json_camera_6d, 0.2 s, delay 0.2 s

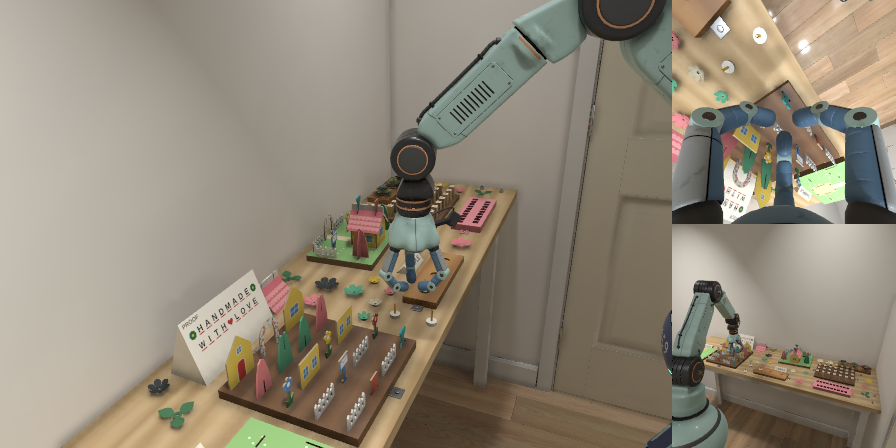R 140 116 947, 5 92 39, -3 39 -92, 21, tips 0 -18 133, 16 9 133, -16 9 133. Base. Camera 616, -5 -92 -39
{"arm": {"position": [0.140, 0.116, 0.947], "rotation": [0.998, -0.030, -0.048, -0.033, 0.392, -0.919], "gripper": 0.021, "thumb": [0.000, -0.018, 0.133], "index": [0.016, 0.009, 0.133], "middle": [-0.016, 0.009, 0.133]}, "base": [0.000, 0.000, 0.000]}

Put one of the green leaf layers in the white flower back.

{"arm": {"position": [0.140, 0.116, 0.947], "rotation": [0.998, -0.030, -0.048, -0.032, 0.393, -0.919], "gripper": 0.021, "thumb": [0.000, -0.018, 0.133], "index": [0.016, 0.009, 0.132], "middle": [-0.016, 0.010, 0.132]}, "base": [0.012, 0.003, -0.011]}
